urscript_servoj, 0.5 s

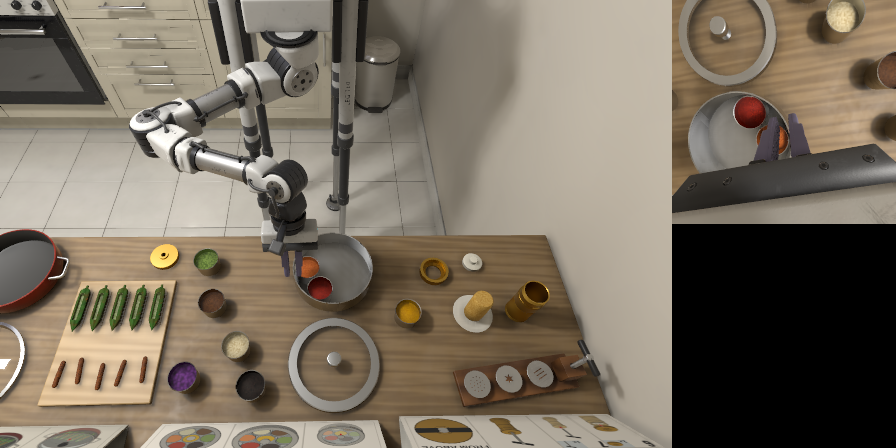R joints 62 87 -80 122 76 -90 -121, 720 -11 91, 33 0 -94, 0 -100 0, 14. Torso joints 630. Base. Camera 1132 40 883, -55 5 -83, 6 100 2
servoj([1.0784, 1.5225, -1.3995, 2.1309, 1.3292, -1.5738, -2.1165])
rq_move(222)
set_torso([0.630])
set_base([0.000, 0.000, 0.0000])

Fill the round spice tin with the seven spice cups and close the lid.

servoj([1.0649, 1.5398, -1.4094, 1.8263, 1.2977, -1.5126, -2.2442])
set_torso([0.627])
set_base([0.000, 0.000, 0.0001])
